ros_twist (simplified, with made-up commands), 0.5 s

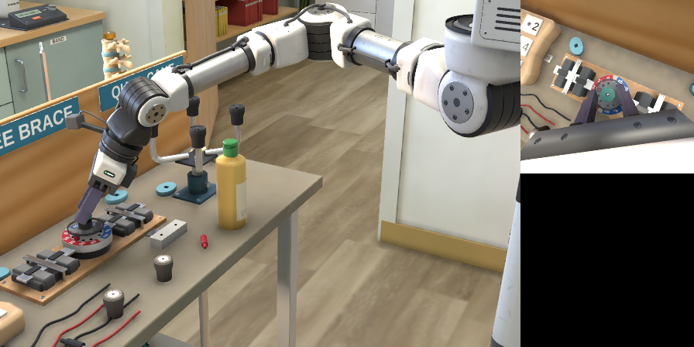R 815 276 85, 40 34 -85, 65 -76 1, 36. Base. Camera -46 991 641, 52 -75 -41, -82 -57 -1

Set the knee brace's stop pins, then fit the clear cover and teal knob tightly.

twist: {linear: {x: 0.000, y: -0.002, z: -0.003}, angular: {x: -0.43, y: 0.50, z: 0.00}}
gripper: {position: 0.036}
cmd_vel: {linear: {x: 0.000, y: 0.000}, angular: {z: 0.000}}
